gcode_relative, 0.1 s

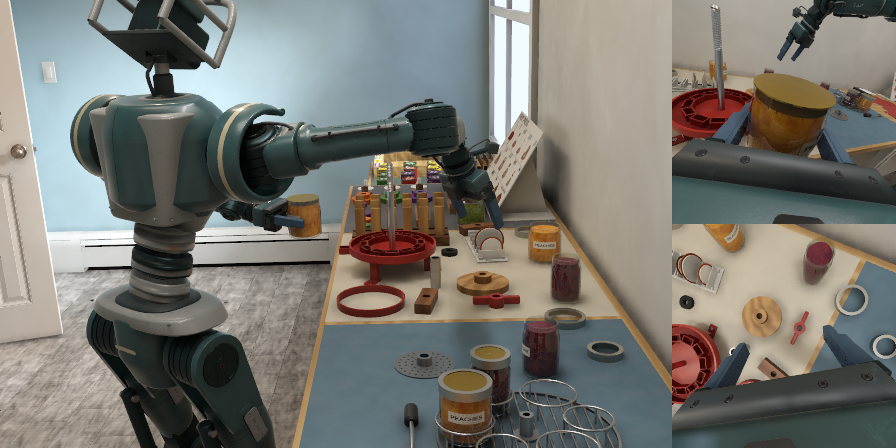R 525 -405 204, 40 -13 -91, -30 -95 0, 104. L 421 2 171, 25 -96 -9, -97 -25 0, 81. Base. Camera -971 -1241 699, 74 61 -28, 63 -78 -5

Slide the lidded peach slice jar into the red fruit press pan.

T1 G91 G1 X-1.8 Y-20.5 Z-15.4
T2 G91 G1 X8.2 Y-15.3 Z-0.9 A0.0 B0.0 C0.0 S71.0
